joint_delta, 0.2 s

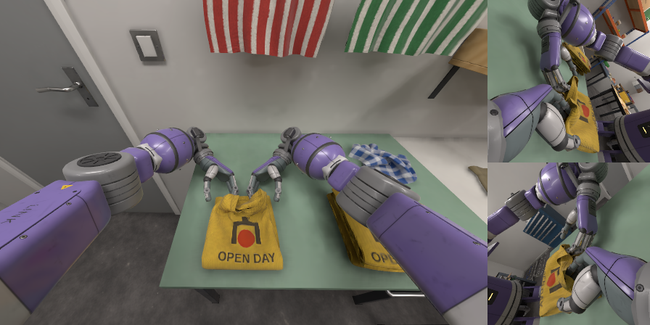R joints 92 14 -63 37 117 -114 -14, 439 -62 854, -98 1 -20, 9 93 -37, 44, tips 15 17 124, 21 76 125, 4 77 125, -12 77 122. L joints 100 14 -92 34 140 -109 -22, 440 68 853, -98 1 -20, -7 93 36, 44, tips 15 -17 124, 21 -76 125, 4 -76 125, -12 -77 122. Torso joints 369. Base. Head 0 45. Camera 186 0 1250, 71 0 -71, 0 -100 0

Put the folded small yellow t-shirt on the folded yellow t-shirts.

R501499500497499499498500t500500500i500500500m500500500 L501507501512498507501500t500500500i500499500m500499500r500500500 B500500500
